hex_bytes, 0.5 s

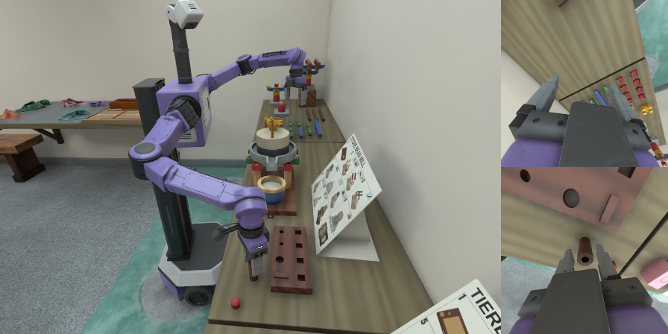R -18 597 527, 0 100 0, 40 0 -91, 44. L 213 351 1343, 0 100 0, -66 0 75, 94. Base. Camera 1434, -2 47 88, 100 4 0

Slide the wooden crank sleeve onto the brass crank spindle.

7FA7FC7FB7FC7F7801FFF800800800800800800008800800800
